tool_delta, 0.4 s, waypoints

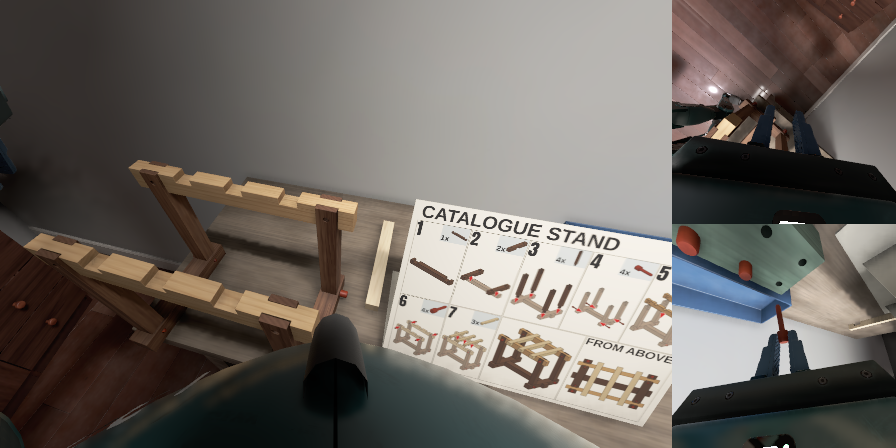R 591 417 306, -38 68 63, -81 9 -58, 13. L -445 222 290, -25 97 -6, -25 0 97, 26. Base. Head 0 48. Camera 1350, 0 74 67, 100 0 0

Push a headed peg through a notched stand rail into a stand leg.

R473501495501484444487 L500500500 B500500500 E500499
